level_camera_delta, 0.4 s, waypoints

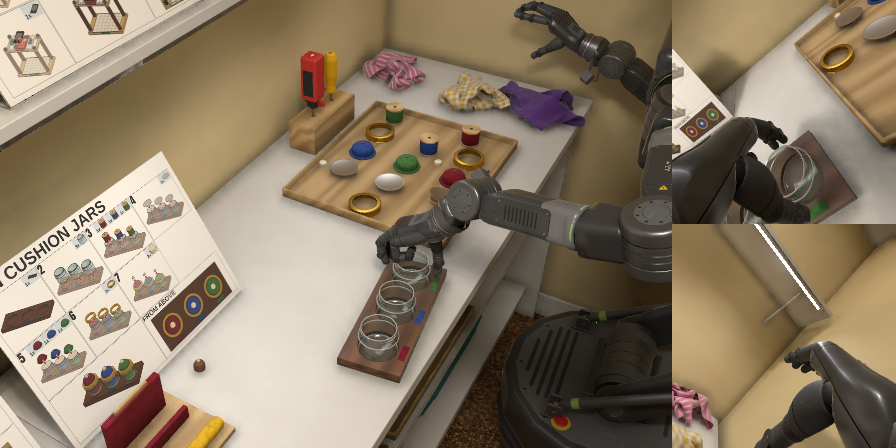R 467 842 1788, -70 41 59, -43 -90 11, 96, tips 15 -12 123, 21 106 124, 4 106 125, -13 107 122, -28 104 102. L 137 966 1087, 0 100 1, 90 1 -44, 82, tips 15 2 124, 24 -95 125, 6 -95 125, -10 -41 63, -22 -40 57. Base. Camera 1025, 0 63 78, 100 0 0

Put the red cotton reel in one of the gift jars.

R500500500499499499500t500500500i500500500r500500500 L523458563500517500514t500511499i500489499m500488500r500500503l500500502 B500499500
